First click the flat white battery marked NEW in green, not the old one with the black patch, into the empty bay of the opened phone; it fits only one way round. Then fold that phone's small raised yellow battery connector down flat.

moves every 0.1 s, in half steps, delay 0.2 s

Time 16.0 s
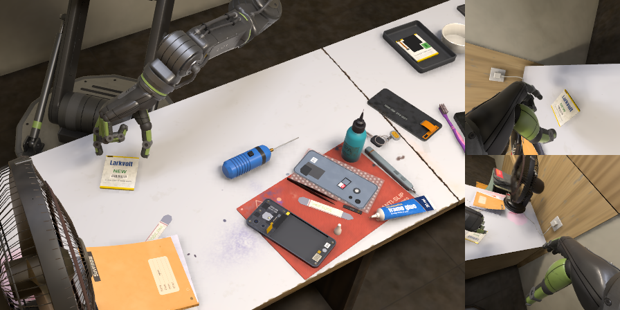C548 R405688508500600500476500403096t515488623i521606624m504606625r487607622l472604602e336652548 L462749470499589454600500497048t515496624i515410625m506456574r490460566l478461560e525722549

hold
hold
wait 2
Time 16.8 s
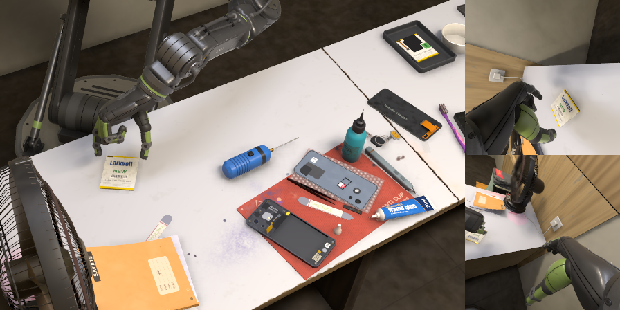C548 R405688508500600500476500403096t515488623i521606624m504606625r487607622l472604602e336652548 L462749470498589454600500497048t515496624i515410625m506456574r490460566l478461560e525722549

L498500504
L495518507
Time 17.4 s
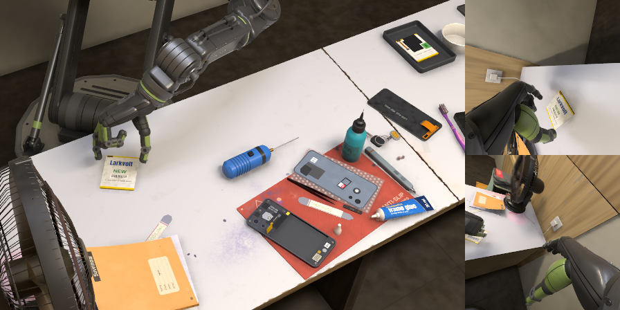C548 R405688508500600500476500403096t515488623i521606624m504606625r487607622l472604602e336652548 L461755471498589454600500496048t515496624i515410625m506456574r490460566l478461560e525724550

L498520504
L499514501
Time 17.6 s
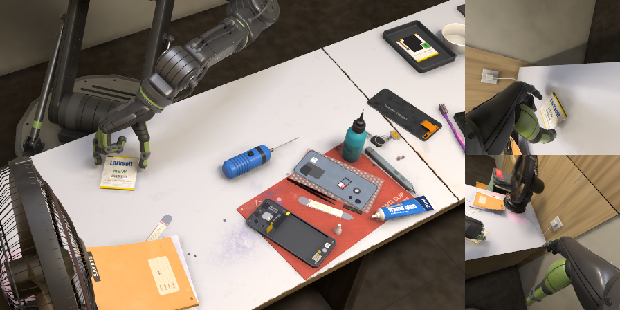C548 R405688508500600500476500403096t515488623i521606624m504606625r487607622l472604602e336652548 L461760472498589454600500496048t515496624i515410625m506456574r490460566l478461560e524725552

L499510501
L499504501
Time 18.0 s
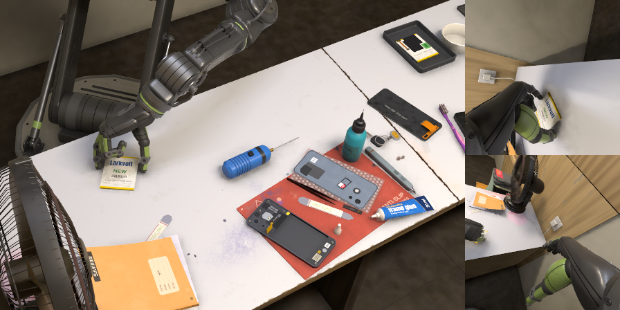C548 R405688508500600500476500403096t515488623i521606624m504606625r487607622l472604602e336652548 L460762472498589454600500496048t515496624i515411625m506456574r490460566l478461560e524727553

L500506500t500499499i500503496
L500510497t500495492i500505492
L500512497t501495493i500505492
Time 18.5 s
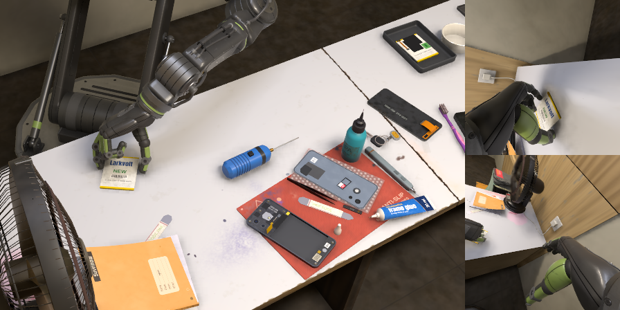C548 R405688508500600500476500403096t515488623i521606624m504606625r487607622l472604602e336652548 L461763472498589454600500496045t513495622i515414621m506456574r490460566l478461560e524727553

L497512497t503493492i501505493
L497510500t503497496i501505495
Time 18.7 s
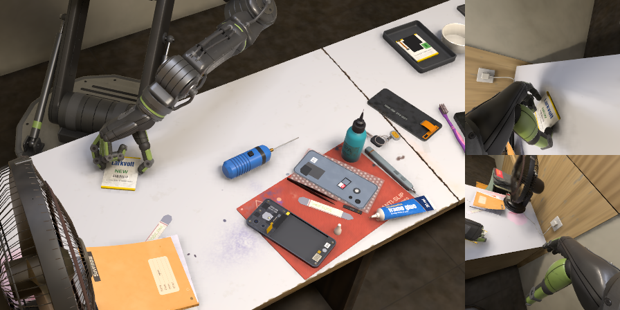C548 R405688508500600500476500403096t515488623i521606624m504606625r487607622l472604602e336652548 L461764471498589454600500496040t513492616i515417615m506456574r490460566l478461560e523727552

Lt502496501i501506501r500500499
Lt501490500i501513500m500500497r500500497l501500498
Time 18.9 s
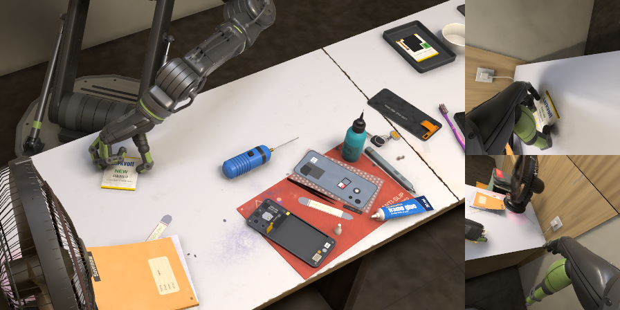C548 R405688508500600500476500403096t515488623i521606624m504606625r487607622l472604602e336652548 L461765470498589454600500496037t513489611i515417610m506456574r490460566l478461560e523728552

Lt502484499i502518498
Lt502482497i502518496m500500497r500500497l501500497
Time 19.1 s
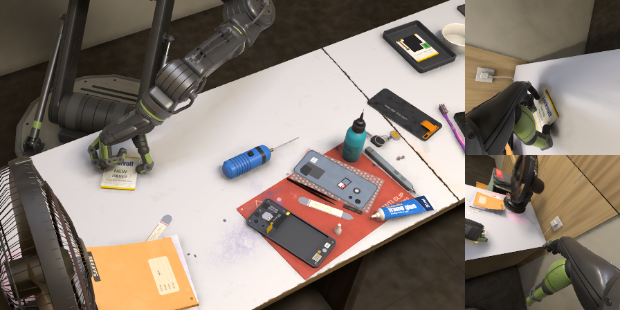C548 R405688508500600500476500403096t515488623i521606624m504606625r487607622l472604602e336652548 L461765470498589454600500496037t514489610i515417609m506456574r490460566l478461560e522728552

Li503518496m500500497r500500497
Lt503481497m500500497r500500497l500500498
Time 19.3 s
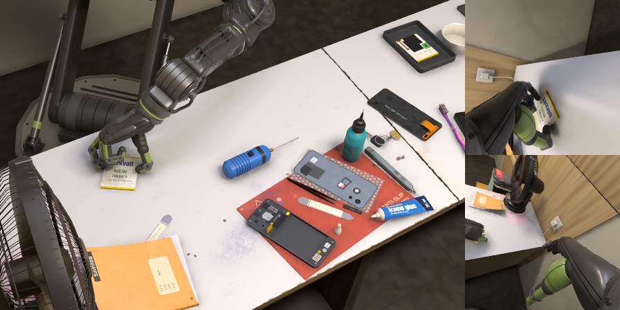C548 R405688508500600500476500403096t515488623i521606624m504606625r487607622l472604602e336652548 L460765470498589454600500496037t513489611i515418611m506456572r490460564l479461558e522728552

L499504501m500500497r500500497l500500498
L499502501
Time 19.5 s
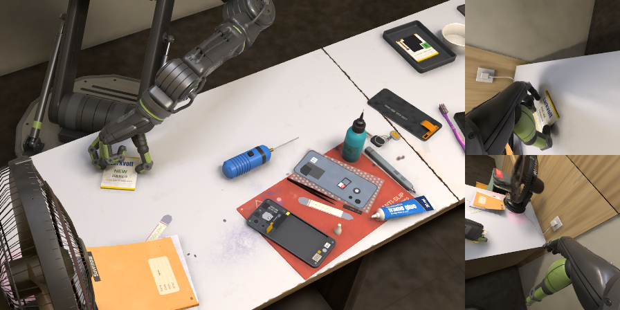C548 R405688508500600500476500403096t515488623i521606624m504606625r487607622l472604602e336652548 L460765470498589454600500496037t513489611i515418611m506456570r490460562l479461557e522728552

L499500501t502481496m500500497r500500497l500499498
L500496503
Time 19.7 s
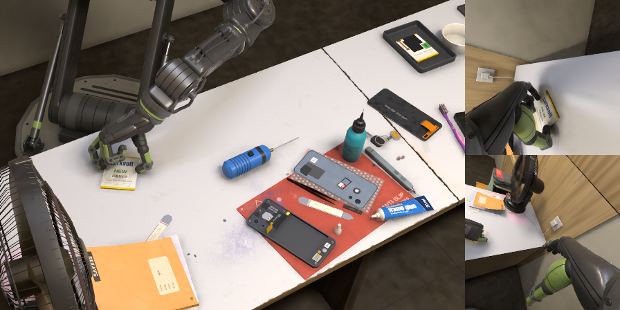C548 R405688508500600500476500403096t515488623i521606624m504606625r487607622l472604602e336652548 L460765470498589454600500496037t514489612i515418611m506456568r490460560l479461555e522728552

L500494503m500500497r500499498l500499498
L499490501
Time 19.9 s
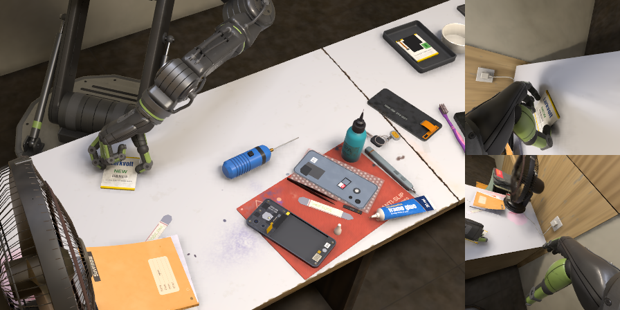C548 R405688508500600500476500403096t515488623i521606624m504606625r487607622l472604602e336652548 L460765470498589454600500496037t514489612i515418611m506456566r491460559l479460554e522728552

L499484501i502518495m500499498l500499498
L500478503r499499499
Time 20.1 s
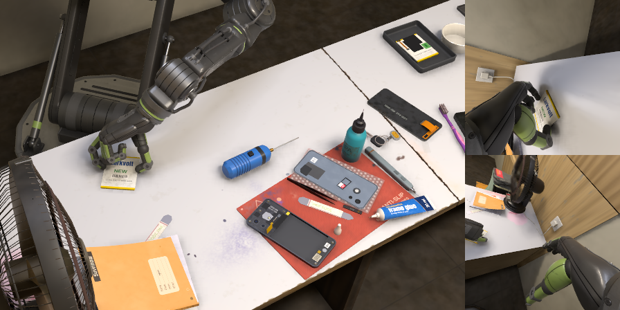C548 R405688508500600500476500403096t515488623i521606624m504606625r487607622l472604602e336652548 L460765470498589454600500496037t514489612i516418611m506456565r491460558l479459553e523727552

L500474503
L499472501
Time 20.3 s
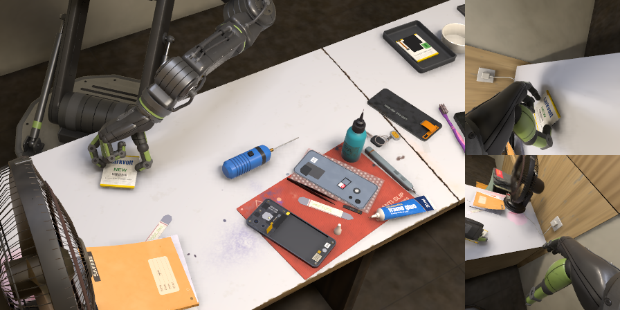C548 R405688508500600500476500403096t515488623i521606624m504606625r487607622l472604602e336652548 L460763470498589454600500496037t514489612i515418611m506455564r491459557l478459552e523727552

L499476501r500498499
L499484501
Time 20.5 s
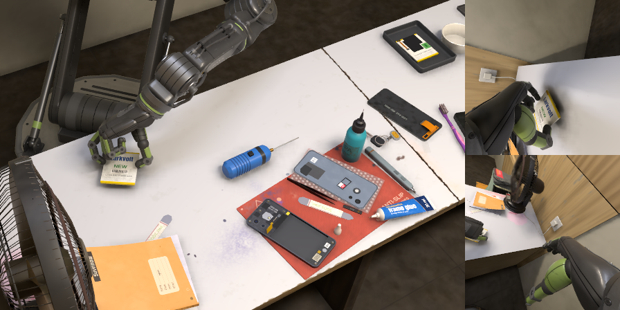C548 R405688508500600500476500403096t515488623i521606624m504606625r487607622l472604602e336652548 L461760470498589454600500496037t514489612i515418611m506455563r490459557l478458551e523726551

L499490501
hold
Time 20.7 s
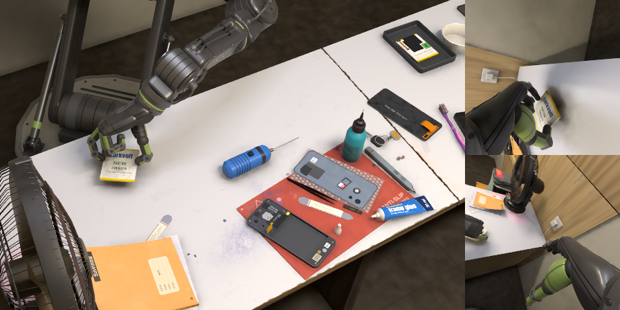C548 R405688508500600500476500403096t515488623i521606624m504606625r487607622l472604602e336652548 L460758470498589454600500496037t514489612i515418611m506455563r490458556l478458551e524725551

hold
hold
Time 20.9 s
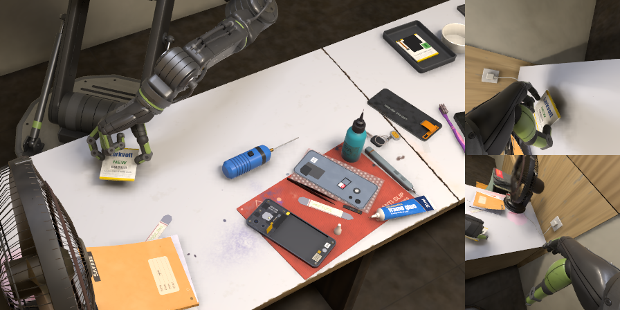C548 R405688508500600500476500403096t515488623i521606624m504606625r487607622l472604602e336652548 L460758470498589454600500496037t514489612i515418611m506455563r490457556l478458551e524725551

L511486498500496500500
L524474491500492500500
L542466483500488500500
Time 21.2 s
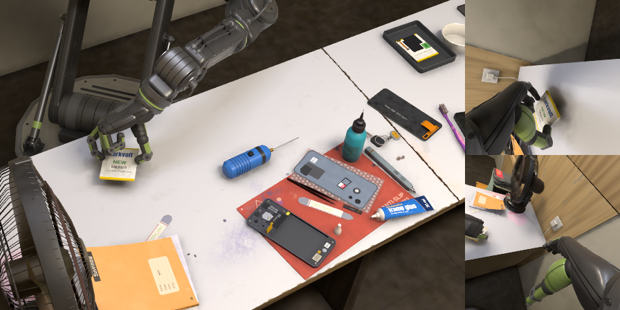C548 R405688508500600500476500403096t515488623i521606624m504606625r487607622l472604602e336652548 L460758470498589454600500496037t514489612i515418611m506455563r490457556l478458551e524725551

L557466480500484500500
L576470471500476500500
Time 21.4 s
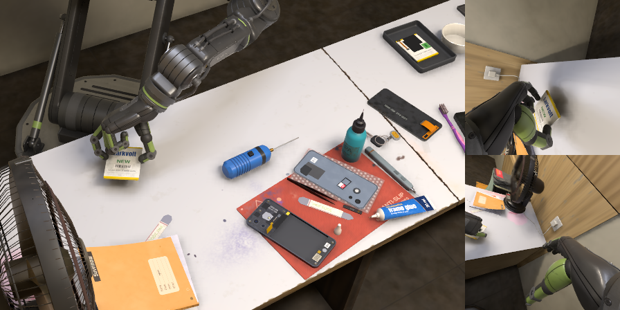C548 R405688508500600500476500403096t515488623i521606624m504606625r487607622l472604602e336652548 L463755469499589454600500499037t514489612i515418611m506455563r490457556l478458551e525724551

L588480465500472500500t500482497
L592488461500470500500
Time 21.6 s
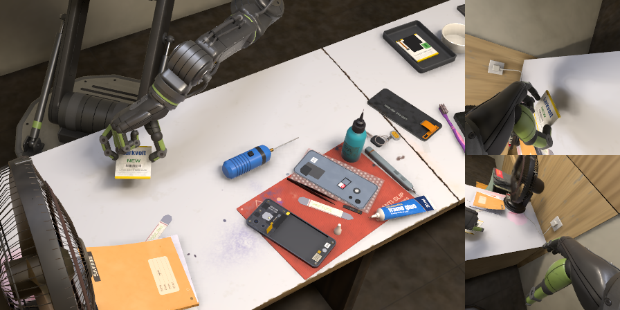C548 R405688508500600500476500403096t515488623i521606624m504606625r487607622l472604602e336652548 L470752466502589454600500505037t514489612i515418611m506455563r490457556l478458551e527721551

L595494462501468499500
L595496462501466499500
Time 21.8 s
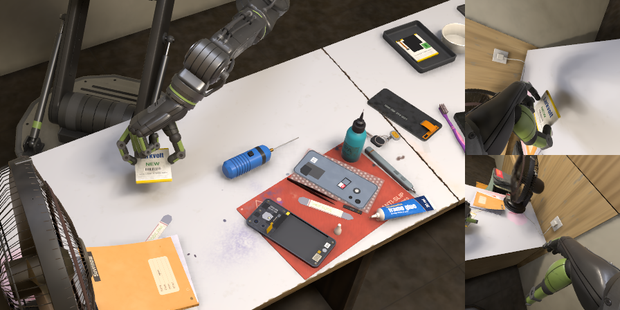C548 R405688508500600500476500403096t515488623i521606624m504606625r487607622l472604602e336652548 L480750462507589455599500515037t514489612i515418611m506455563r490457556l478458551e530719552

L595494462500466500500
L595496462500468500500
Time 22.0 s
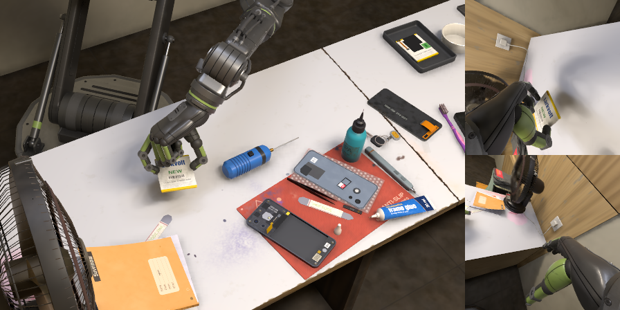C548 R405688508500600500476500403096t515488623i521606624m504606625r487607622l472604602e336652548 L490750458512589457596500527037t513489612i515418611m506455563r490457556l478458551e531717552

L594496460499468499500
L594496460499468499500
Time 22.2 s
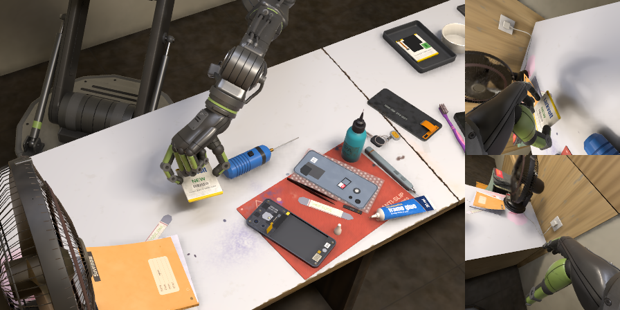C548 R405688508500600500476500403096t515488623i521606624m504606625r487607622l472604602e336652548 L501750453517590459592500539037t513489612i515418611m506455563r490457556l478458551e532716551

L595496462501468499500
L595496462501468499500
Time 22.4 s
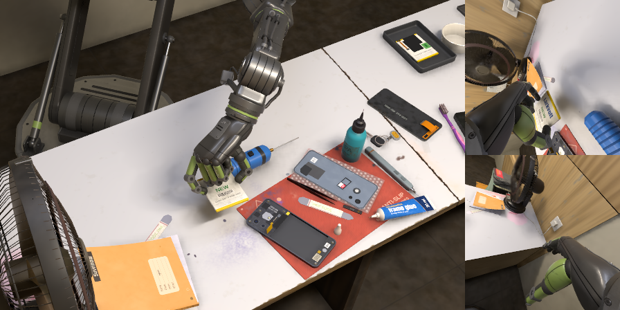C548 R405688508500600500476500403096t515488623i521606624m504606625r487607622l472604602e336652548 L512750449522590462586500550037t513489612i515418611m506455563r490457556l478458551e532714550

L591496463500468500500
L582504465499472499500
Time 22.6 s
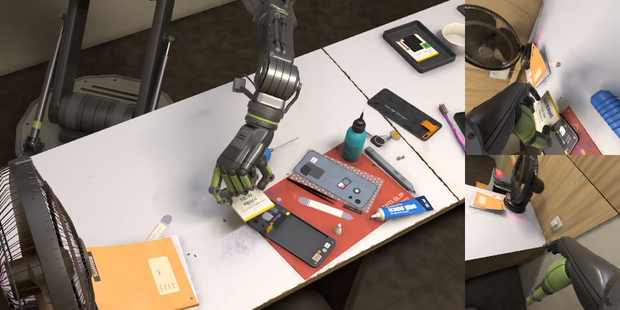C548 R405688508500600500476500403096t515488623i521606624m504606625r487607622l472604602e336652548 L523750444527590465580499560037t512489612i515418611m506455563r490457556l478458551e530713547

L568512470499478499500
L546522479499484499500
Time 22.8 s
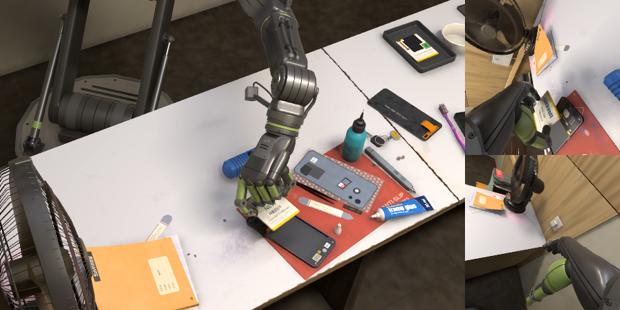C548 R405688508500600500476500403096t515488623i521606624m504606625r487607622l472604602e336652548 L534750440530590469572499570037t512489612i515418611m506455563r490457556l478458551e528711543

L527530488499490499500
L513528496
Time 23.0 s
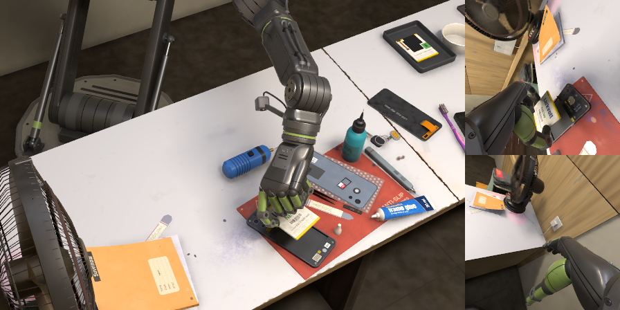C548 R405688508500600500476500403096t515488623i521606624m504606625r487607622l472604602e336652548 L542752436533590472565499576037t512489612i515418611m506455563r490457556l478458551e525708538

L506518500
L501506501
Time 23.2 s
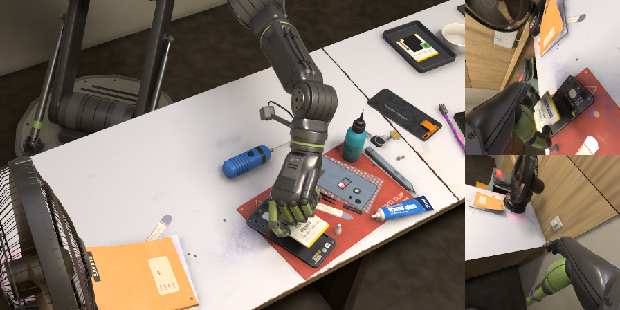C548 R405688508500600500476500403096t515488623i521606624m504606625r487607622l472604602e336652548 L546755434534590473562499578037t512489612i515418611m506455563r490457556l478458551e523707535

L499498501500498500500
hold
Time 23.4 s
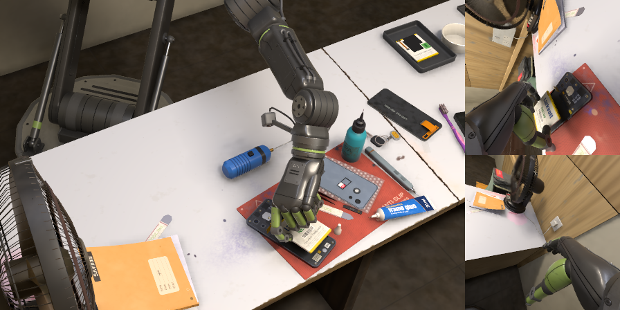C548 R405688508500600500476500403096t515488623i521606624m504606625r487607622l472604602e336652548 L546758434535590473562499579037t512489612i515418611m506455563r490457556l478458551e522707534

hold
Lt503481496
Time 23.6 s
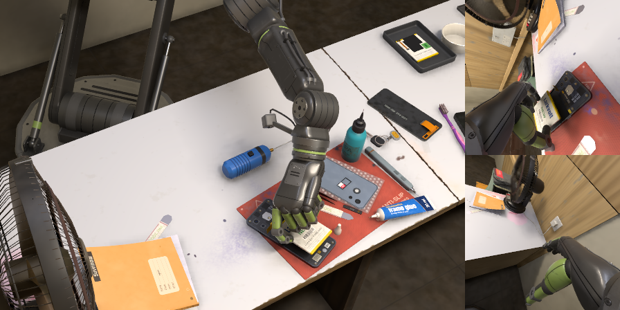C548 R405688508500600500476500403096t515488623i521606624m504606625r487607622l472604602e336652548 L547758434535590474561499579037t512489612i515418611m506455563r490457556l478458551e522707534

hold
hold
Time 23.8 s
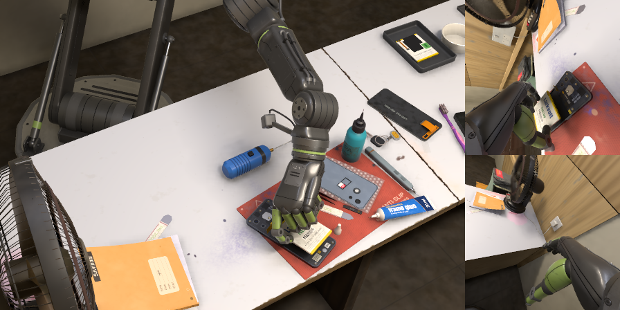C548 R405688508500600500476500403096t515488623i521606624m504606625r487607622l472604602e336652548 L547758434535590474561499579037t512489612i515418611m506455563r490457556l478458551e521707534

hold
hold
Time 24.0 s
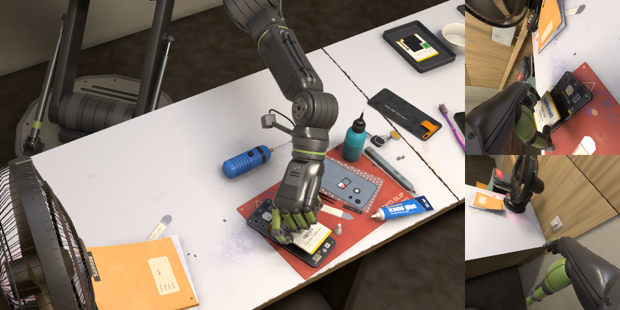C548 R405688508500600500476500403096t515488623i521606624m504606625r487607622l472604602e336652548 L547758434535590474561499579037t513489612i515418611m506455563r490457556l478458551e521707534

L497494506
hold
hold
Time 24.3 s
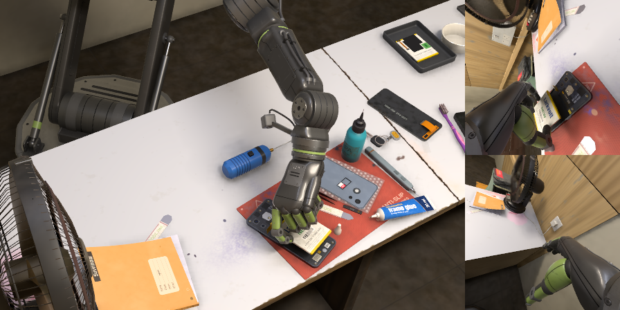C548 R405688508500600500476500403096t515488623i521606624m504606625r487607622l472604602e336652548 L546758434535590474561499579037t513489612i515418611m506455563r490457556l478458551e521707534

hold
L494504503499500496500
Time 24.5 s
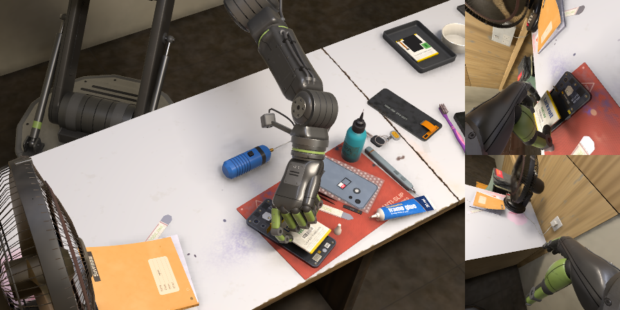C548 R405688508500600500476500403096t515488623i521606624m504606625r487607622l472604602e336652548 L546758434535590474561499579037t513489612i515418611m506455563r490457556l478458551e522708534

L493512504496500493500
L491514505496500493500
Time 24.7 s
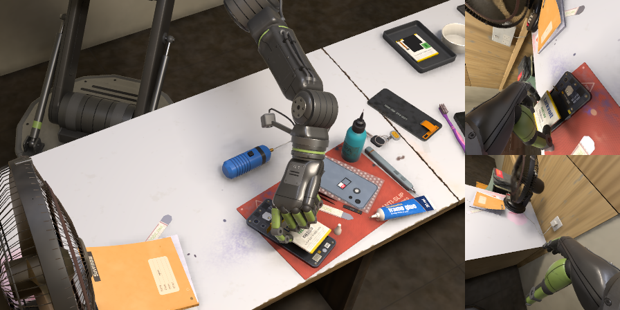C548 R405688508500600500476500403096t515488623i521606624m504606625r487607622l472604602e336652548 L546758434535590474561499579037t513489612i515418611m506455563r490457556l478458551e522708534

L494510503496498496500
L496506504
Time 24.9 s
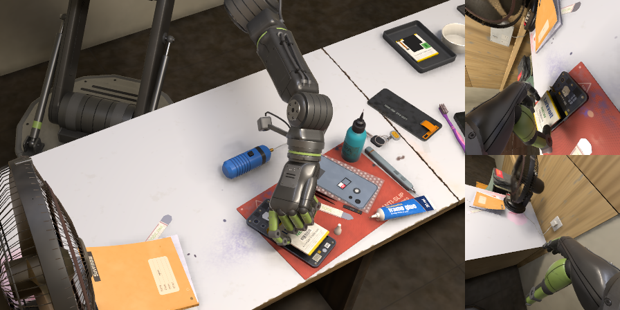C548 R405688508500600500476500403096t515488623i521606624m504606625r487607622l472604602e336652548 L546760434538588472561498579037t513489612i515418611m506455563r490457556l478458551e522709536

L496504504503500503500
L498500504505500506500
